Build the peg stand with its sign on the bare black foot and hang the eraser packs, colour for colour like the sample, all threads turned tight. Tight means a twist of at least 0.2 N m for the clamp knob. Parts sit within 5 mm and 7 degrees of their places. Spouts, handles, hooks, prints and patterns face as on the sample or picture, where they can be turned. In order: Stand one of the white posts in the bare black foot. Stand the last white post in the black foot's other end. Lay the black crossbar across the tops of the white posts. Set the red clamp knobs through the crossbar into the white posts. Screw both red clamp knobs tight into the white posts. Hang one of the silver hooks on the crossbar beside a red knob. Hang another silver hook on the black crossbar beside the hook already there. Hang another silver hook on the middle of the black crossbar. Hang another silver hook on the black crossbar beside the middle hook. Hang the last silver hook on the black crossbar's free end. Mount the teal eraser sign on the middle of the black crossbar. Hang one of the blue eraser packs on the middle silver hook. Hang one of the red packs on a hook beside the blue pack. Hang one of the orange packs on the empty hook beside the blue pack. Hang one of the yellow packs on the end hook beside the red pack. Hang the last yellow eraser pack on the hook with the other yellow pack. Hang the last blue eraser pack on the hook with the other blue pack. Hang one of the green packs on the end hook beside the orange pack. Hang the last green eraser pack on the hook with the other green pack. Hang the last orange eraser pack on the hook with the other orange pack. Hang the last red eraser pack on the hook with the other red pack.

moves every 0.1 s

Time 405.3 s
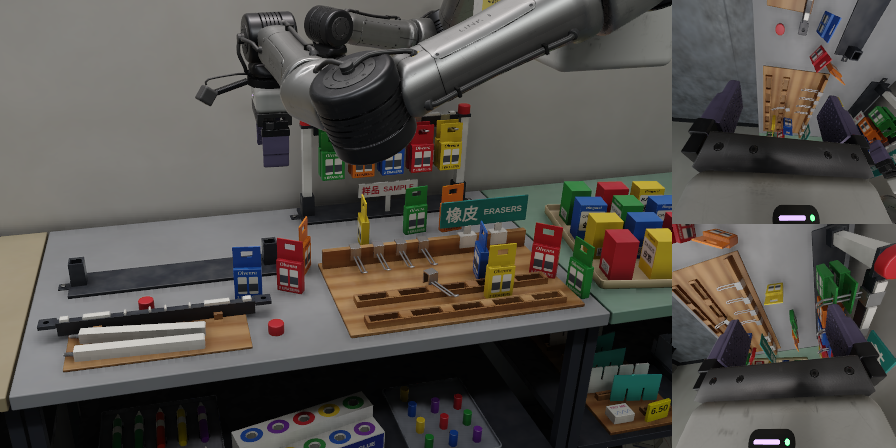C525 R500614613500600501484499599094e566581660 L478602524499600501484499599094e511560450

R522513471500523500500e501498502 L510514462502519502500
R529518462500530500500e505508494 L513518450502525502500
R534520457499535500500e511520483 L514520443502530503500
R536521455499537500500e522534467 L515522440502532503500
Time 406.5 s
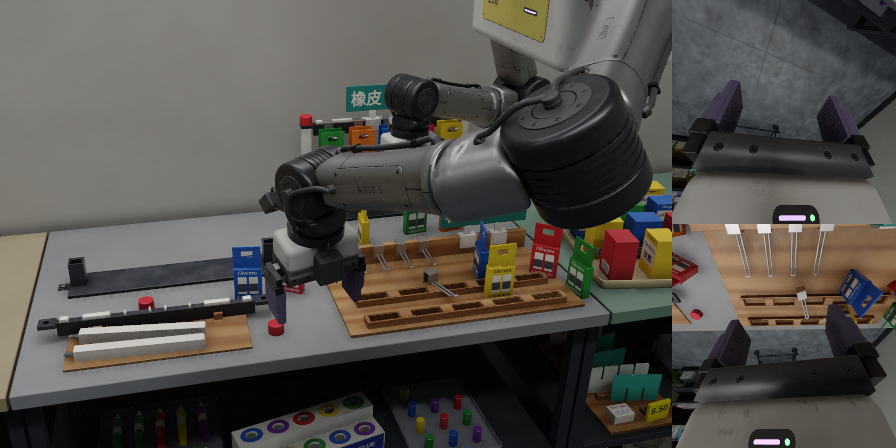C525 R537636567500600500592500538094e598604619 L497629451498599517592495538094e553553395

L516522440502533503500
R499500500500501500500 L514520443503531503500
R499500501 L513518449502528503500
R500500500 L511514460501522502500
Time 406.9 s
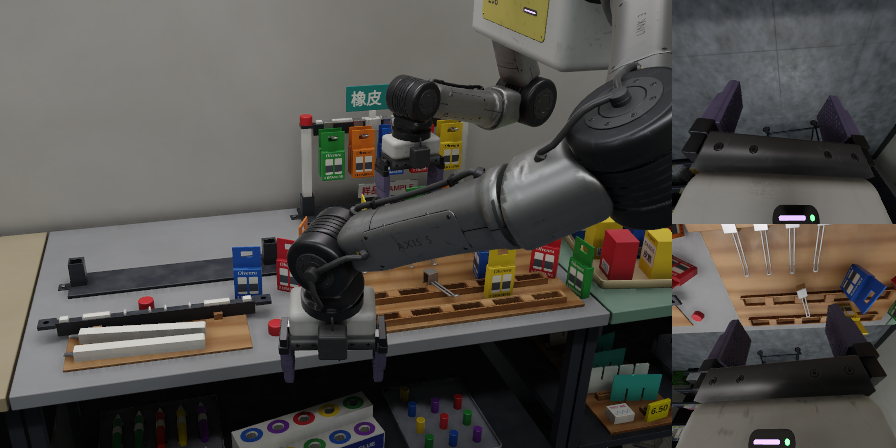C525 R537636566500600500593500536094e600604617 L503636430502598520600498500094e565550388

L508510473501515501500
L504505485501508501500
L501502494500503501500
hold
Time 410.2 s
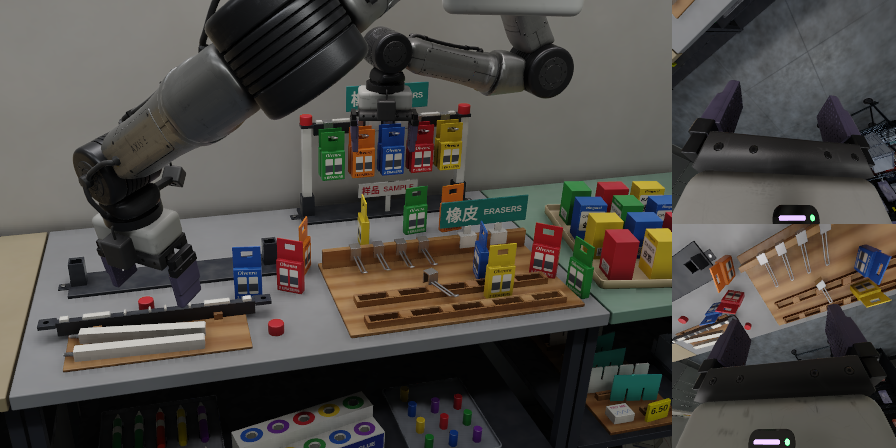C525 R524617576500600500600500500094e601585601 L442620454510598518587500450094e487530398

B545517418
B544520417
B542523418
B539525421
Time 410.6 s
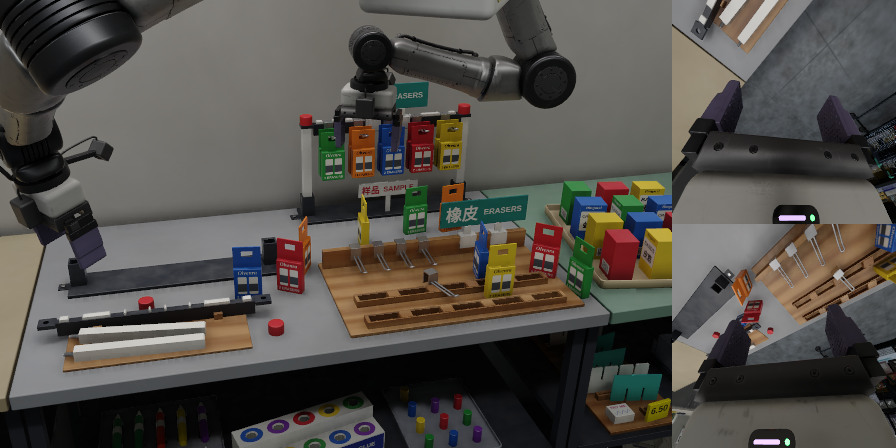C525 R518617578500600500597500476094e598585584 L408620480514598515572500431094e439530415

B536526423
B532526427
B528525433
B524524439
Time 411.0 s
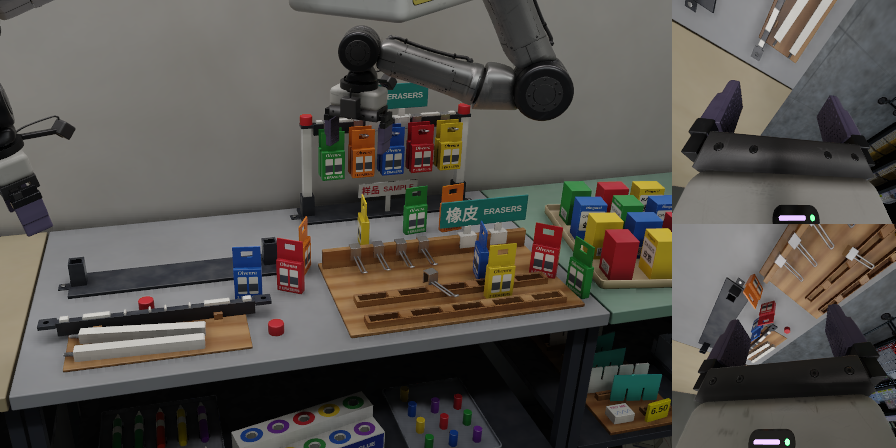C525 R514617578500600500590500457094e593585566 L387620503517598512558500418094e401530436

B519522447
B515519454
B512515463
B508511473
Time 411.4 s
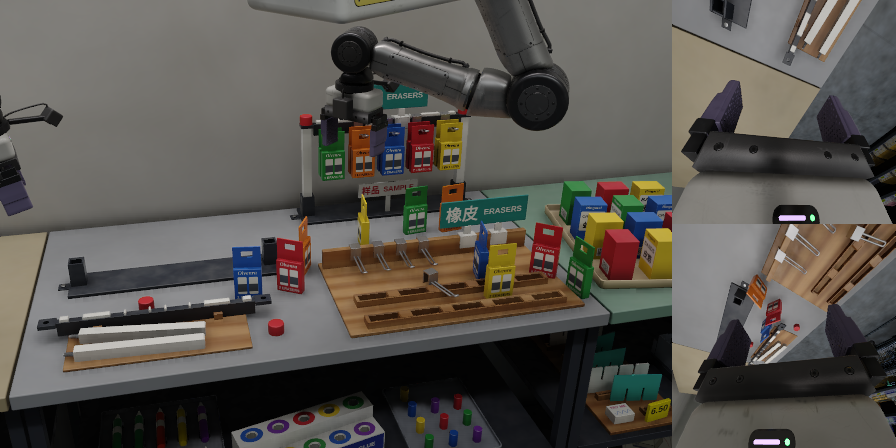C525 R511617576500600500582500443094e589585553 L374620522519598509544500410094e380530451

B505507483
B502503493
hold
hold
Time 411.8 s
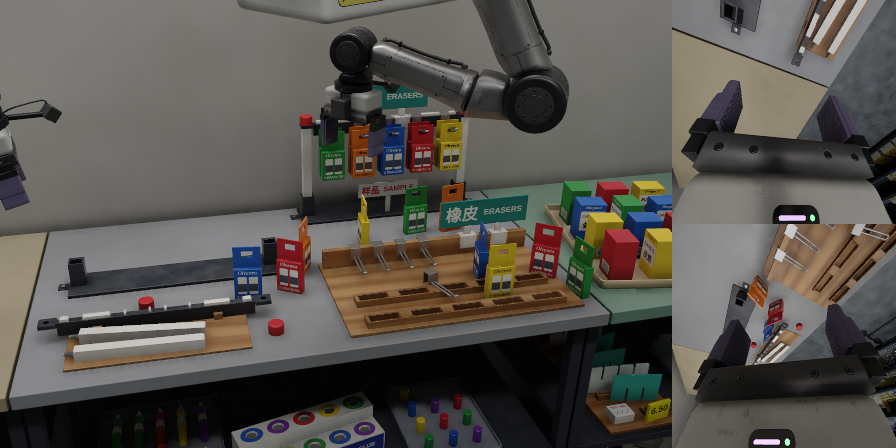C525 R511617575500600500580500441094e588585550 L373620526519598508541500409094e376530455

hold
hold
L500500500
hold
hold
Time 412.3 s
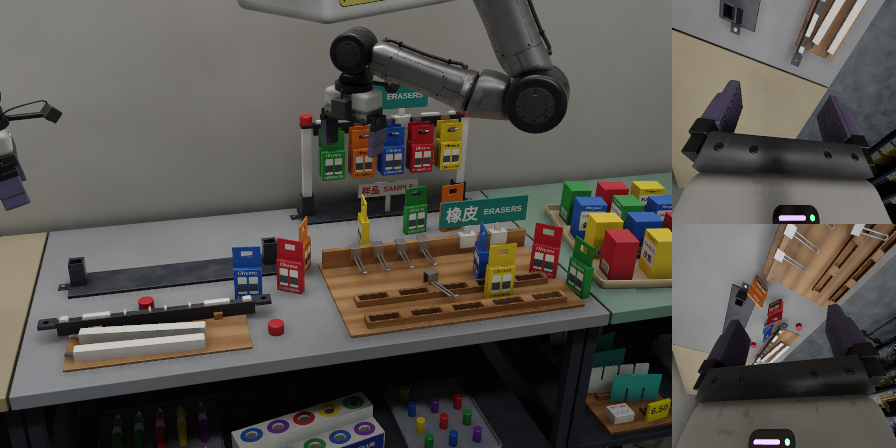C525 R511617576500600500581500441094e588585550 L373620526519598509541500409094e376530454

L506504497496491499460
L512509493492480497460
L518514491488472496460
L520516490486467496500
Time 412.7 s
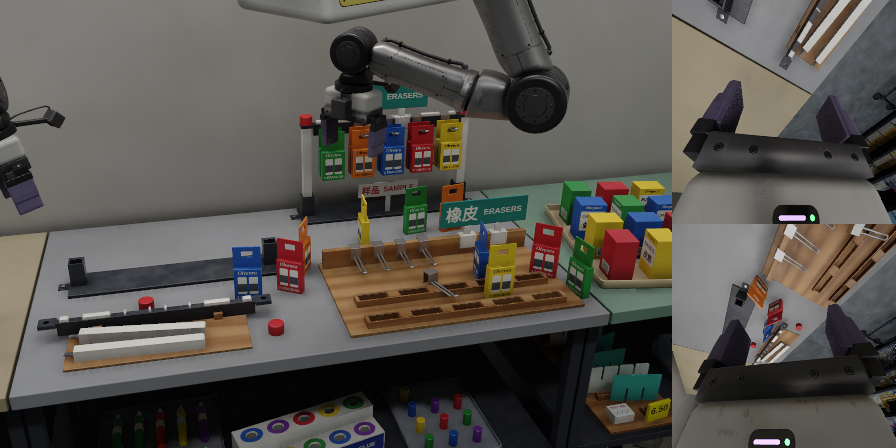C525 R511617575500600500581500441094e588585550 L377623524521598503562489422088e377532455

L522517490485465496460
L523516489485465495460
L523516489486465495460e503509502
L522516489486465496500e502507503
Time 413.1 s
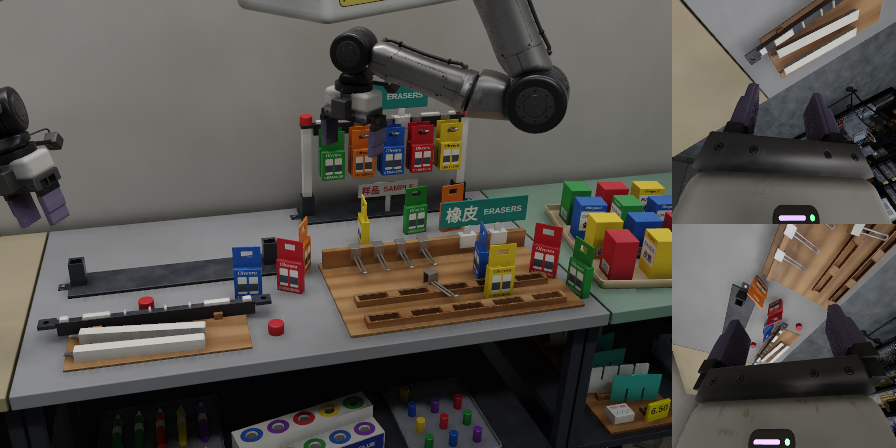C525 R511617576500600500581500441094e588585550 L385629520527596495588474460056e378537456

L522516490485465496500
L522516490485465495500
L522516490485465495500
L523516490486465495500
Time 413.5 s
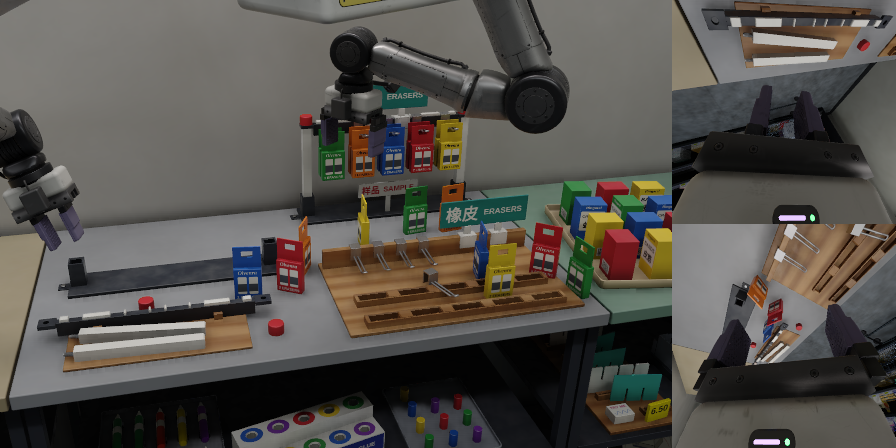C525 R511617575500600500581500441094e588585550 L396637515538592491591464522030e380542457

L523516491486465495500
L522516491485465496500
L522517491485465496500
L522519491486465495500e507510496
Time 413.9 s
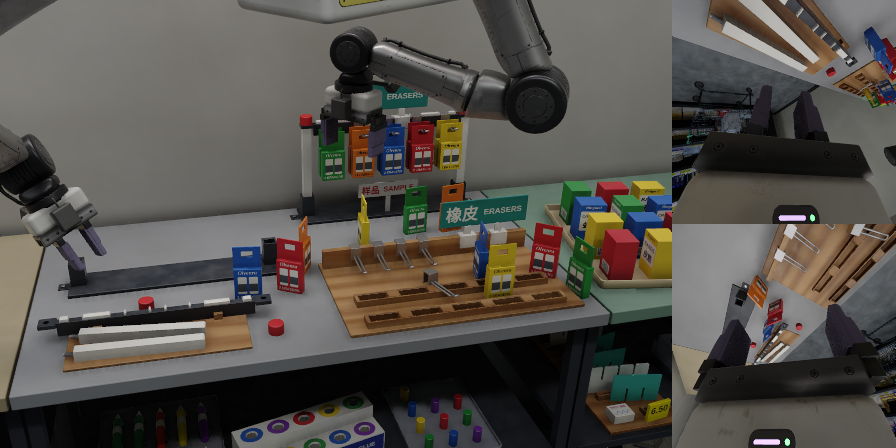C525 R511617576500600500581500441094e588585550 L406644511548588494564470570030e383547455

L522521491486465495500
L521522492485465496500
L522526492485465496500
L521531492486466496500
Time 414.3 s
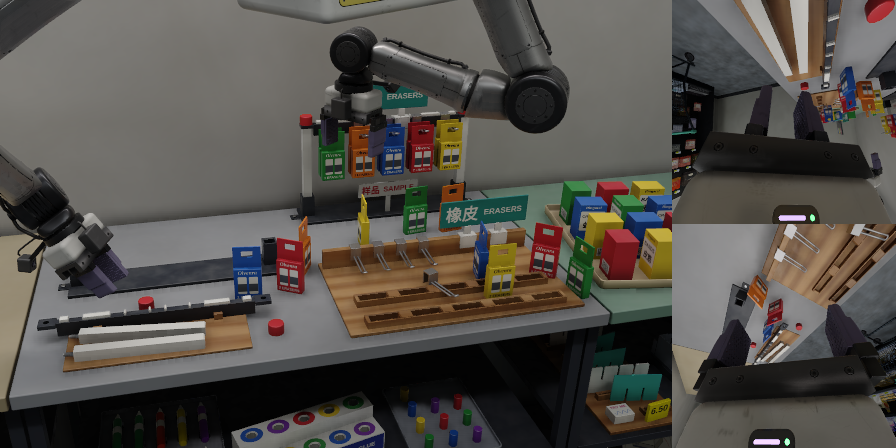C525 R511617576500600500581500441094e588585550 L415654508555584502518485597030e387553454

L518536492488470496500
L514538494491476497500
L508532497495486498500
L504522499498494500500e508514510
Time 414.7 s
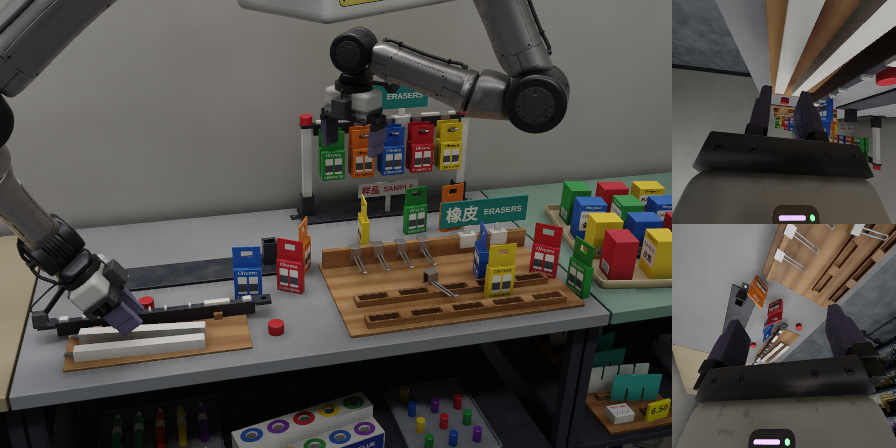C525 R511617575500600500581500441094e588585550 L421669505557582510483499599030e395563455

L500511500e503506507
hold
hold
hold
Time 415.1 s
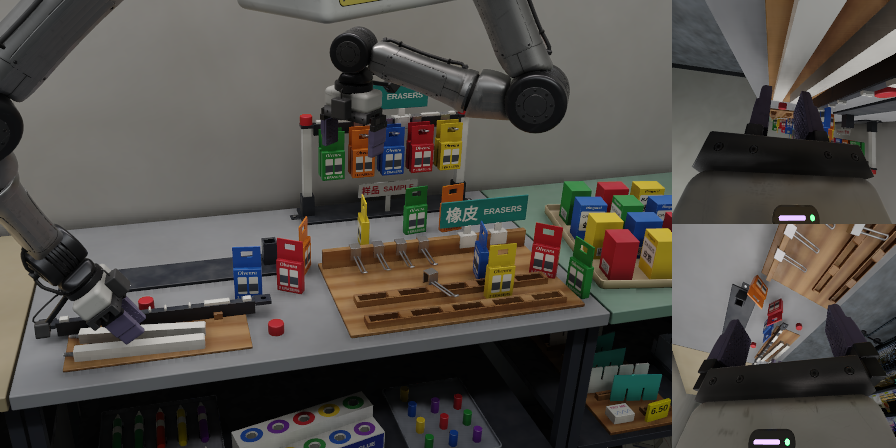C525 R511617575500600500581500441094e588585550 L421672505556582511481500598030e395564457

L500508500
L500515499
L501518500
L500517500499500500483
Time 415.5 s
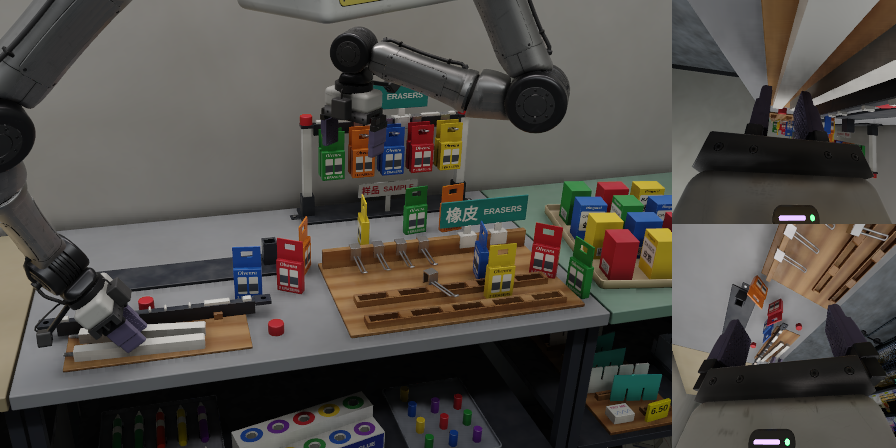C525 R511617575500600500581500441094e588585550 L421677505556582511482499598030e398568459

L500511500
hold
hold
hold
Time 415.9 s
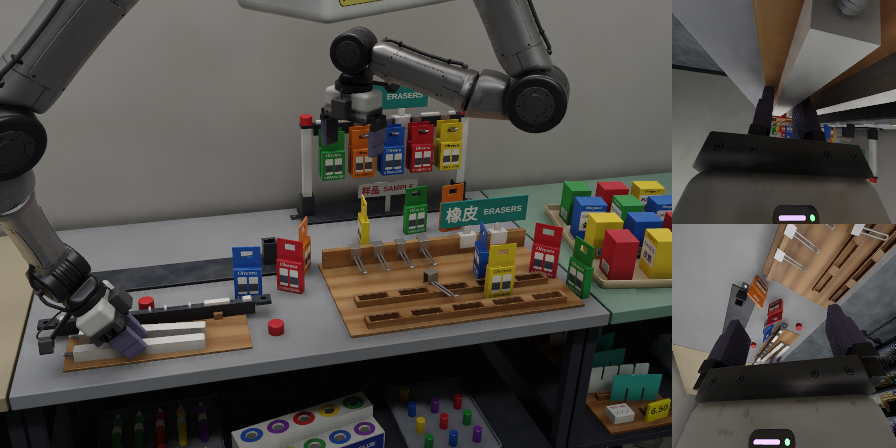C525 R511617575500600500581500441094e588585550 L421680505556582510482500598021e400570461

hold
L500499500
L500492500
L499484500
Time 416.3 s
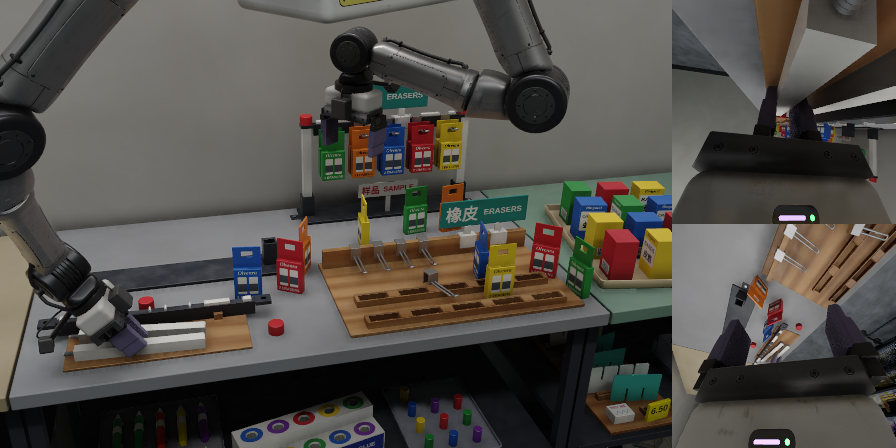C525 R511617576500600500581500441094e588585550 L422678505556582510482500598019e399569460

L494476502500500502490
L490471507499500506500
L479466518497500514500
L469463527495500522500
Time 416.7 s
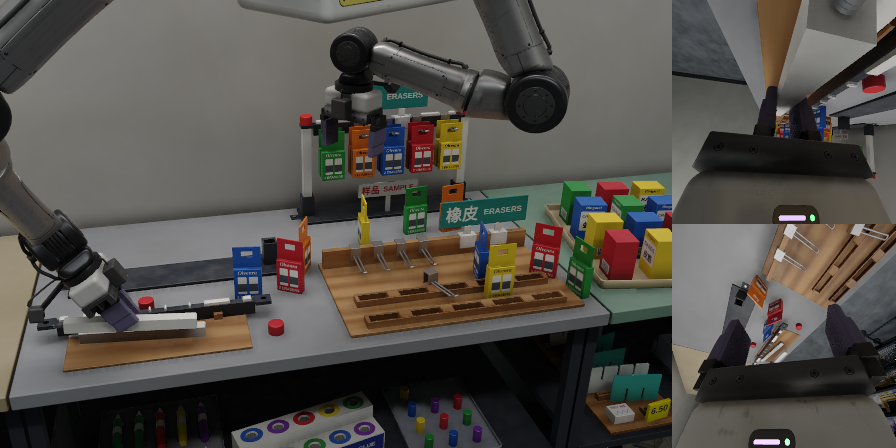C525 R511617575500600500581500441094e588585550 L417667508547588508482501598019e391559457

L463463535494499527500
L463465538493499530500
L463467542493499533500
L463467546493499536500e492496536
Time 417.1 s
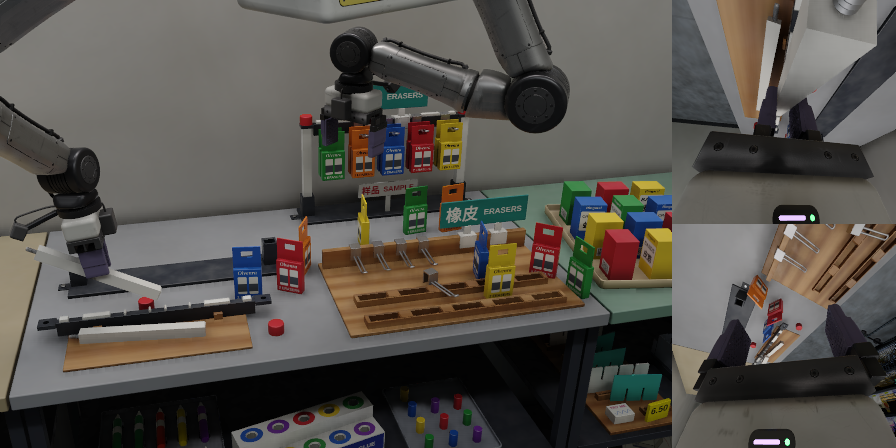C525 R511617575500600500581500441094e588585550 L401651524506600499481502598019e383551465

L465469549493498537500e496501547
L467471551492498538500e502506556
L471476551492499538500e509510563
L473481551492499538500e517512567
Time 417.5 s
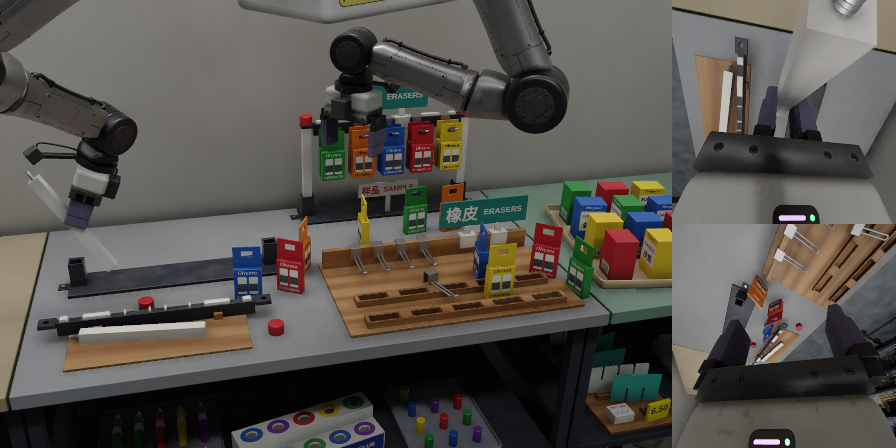C525 R511617575500600500581500441094e588585550 L387639545454588489478501598019e383552487

L477491548492499535500e525516566
L481501542493499531500e532518560
L489510527495499520500
L496515511497499509500
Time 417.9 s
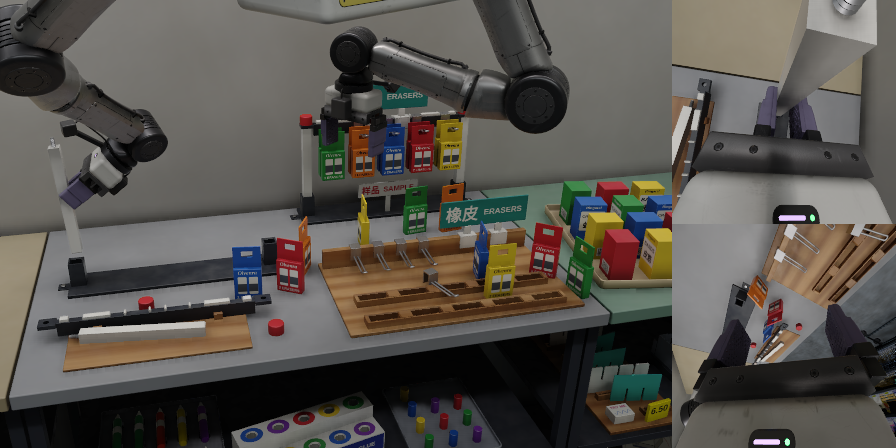C525 R511617576500600500581500441094e588585550 L379638562422559481476499597019e395559511

L499513500
hold
hold
hold
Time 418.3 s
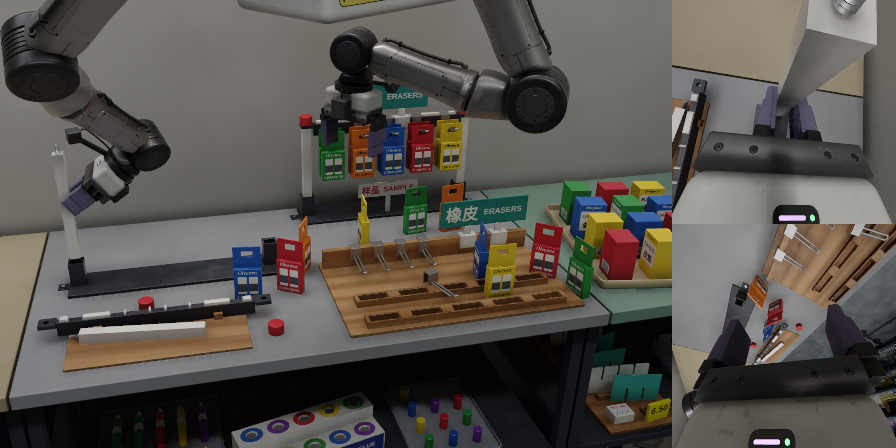C525 R511617576500600500581500441094e588585550 L379641563420557480476500597019e397561513

L501501500500500500500
hold
L500501500
L499504500500501500500
